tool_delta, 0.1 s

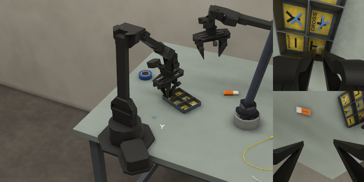R 262 962 1673, 2 100 7, -98 3 -20, 66. L 73 1102 1592, -6 100 6, -73 0 -68, 12. Camera 1120, -3 56 83, 100 5 0

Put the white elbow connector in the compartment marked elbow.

R500500500500500500500 L500500503500499500500
